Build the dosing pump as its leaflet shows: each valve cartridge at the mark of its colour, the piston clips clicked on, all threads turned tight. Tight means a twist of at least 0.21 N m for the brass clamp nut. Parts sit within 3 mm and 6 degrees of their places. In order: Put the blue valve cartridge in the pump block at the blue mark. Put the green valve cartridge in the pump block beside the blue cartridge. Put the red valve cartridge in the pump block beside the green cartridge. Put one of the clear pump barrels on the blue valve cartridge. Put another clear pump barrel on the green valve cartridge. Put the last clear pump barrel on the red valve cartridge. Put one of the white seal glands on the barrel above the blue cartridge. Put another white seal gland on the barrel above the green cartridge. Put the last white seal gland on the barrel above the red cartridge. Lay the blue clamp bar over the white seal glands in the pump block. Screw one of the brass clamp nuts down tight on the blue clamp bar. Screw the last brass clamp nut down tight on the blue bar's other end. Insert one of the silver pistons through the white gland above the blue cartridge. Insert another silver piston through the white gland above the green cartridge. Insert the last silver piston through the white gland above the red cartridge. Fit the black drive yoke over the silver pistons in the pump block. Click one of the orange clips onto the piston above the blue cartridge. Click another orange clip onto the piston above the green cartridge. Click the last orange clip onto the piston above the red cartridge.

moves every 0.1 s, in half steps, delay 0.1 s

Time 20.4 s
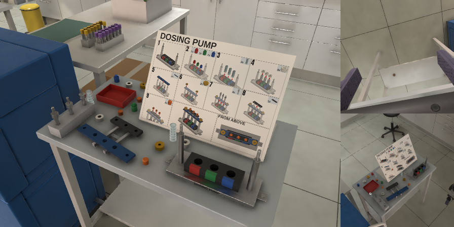C538 R430574297500600501414500551110e377536226

hold
Re506512500
Re517532499
Re525550499
Re521542500
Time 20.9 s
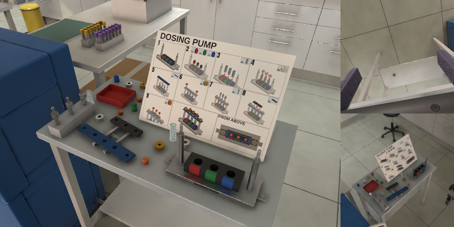C538 R430574297500600501414500551110e379539226

hold
hold
hold
B506498500
B516495500
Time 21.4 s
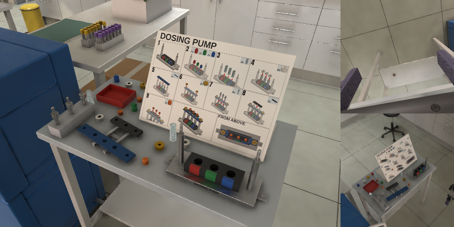C538 R430574297500600501414500551110e382544226

B529492500
B541489500
B551486500
B558483500
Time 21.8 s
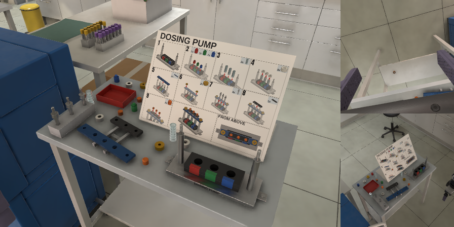C538 R438574304500600501414500551110e389544233

B562482501
B565481501
B565481500
B563482500
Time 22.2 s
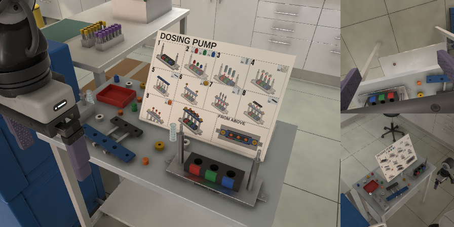C538 R457574322500600501414500551110e408544251

B558483500
B551485501
B542488500
B531491500
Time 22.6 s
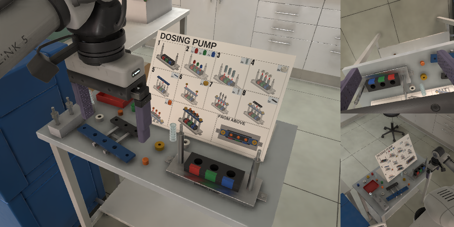C538 R476574340500600501414500551110e427544268

B520495500
hold
hold
hold
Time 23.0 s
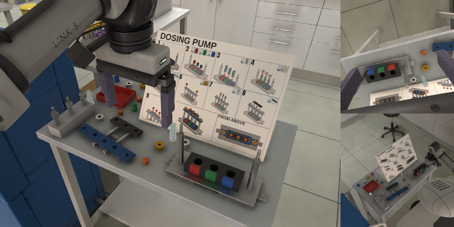C538 R483574347500600501414500551110e434544275

hold
hold
hold
hold
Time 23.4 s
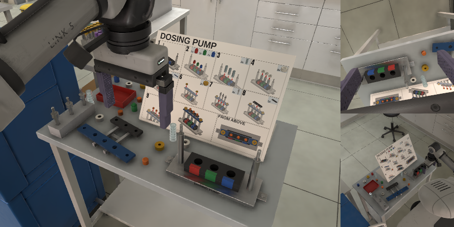C538 R482574346500600501414500551110e434544275

R499500502500500500460
R497506518500496500460e500484506
R490514539500490500460e502470513
R484522558500484500460e516476524
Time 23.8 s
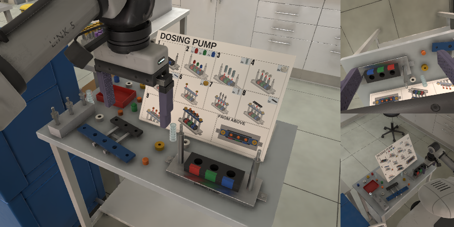C538 R482575349500600501413500549098e434541276

R480528573500482500460e532492531
R477532589500478500462e547502544
R474536599500474500500e553506552
R473538602500470500500e556508561
